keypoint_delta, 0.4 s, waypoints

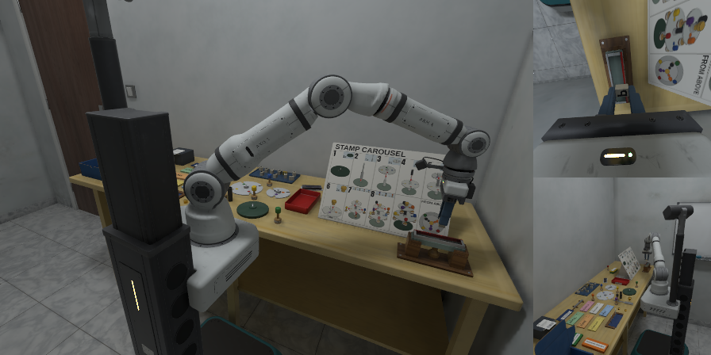R 505 380 656, -1 100 1, 47 0 88, 23. Base. Camera 518, 0 37 93, 100 -1 0

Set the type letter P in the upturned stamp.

R532508475512501521489501481 B500500500
